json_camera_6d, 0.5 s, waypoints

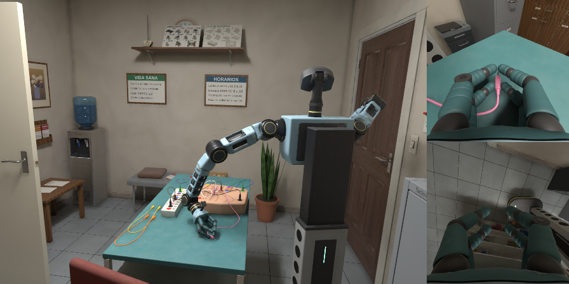R 776 181 1791, 8 98 19, 12 18 -98, 24, tips 18 -20 131, 19 20 131, -19 20 131, -19 -20 131. L -9 427 1290, 52 57 -64, -81 9 -58, 0, tips 18 8 131, 19 -9 131, -19 -12 132, -19 13 132. Base. Camera 693, 2 -98 -19
{"right": {"position": [0.776, 0.181, 1.791], "rotation": [0.990, -0.097, 0.103, 0.119, 0.176, -0.977], "gripper": 0.024, "thumb": [0.018, -0.020, 0.131], "index": [0.019, 0.020, 0.131], "middle": [-0.019, 0.020, 0.131], "ring": [-0.019, -0.020, 0.131]}, "left": {"position": [-0.009, 0.427, 1.290], "rotation": [0.266, -0.819, -0.508, -0.812, 0.094, -0.576], "gripper": 0.000, "thumb": [0.018, 0.008, 0.131], "index": [0.019, -0.009, 0.131], "middle": [-0.019, -0.012, 0.132], "ring": [-0.019, 0.013, 0.132]}, "base": [0.000, 0.000, 0.000]}

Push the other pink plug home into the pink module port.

{"right": {"position": [0.776, 0.181, 1.791], "rotation": [0.990, -0.098, 0.103, 0.119, 0.175, -0.977], "gripper": 0.023, "thumb": [0.018, -0.020, 0.131], "index": [0.019, 0.020, 0.131], "middle": [-0.019, 0.020, 0.131], "ring": [-0.019, -0.020, 0.131]}, "left": {"position": [-0.009, 0.422, 1.290], "rotation": [0.266, -0.818, -0.511, -0.812, 0.096, -0.576], "gripper": 0.017, "thumb": [0.018, 0.016, 0.131], "index": [0.019, -0.017, 0.132], "middle": [-0.019, 0.003, 0.125], "ring": [-0.019, -0.002, 0.125]}, "base": [0.000, 0.000, 0.000]}
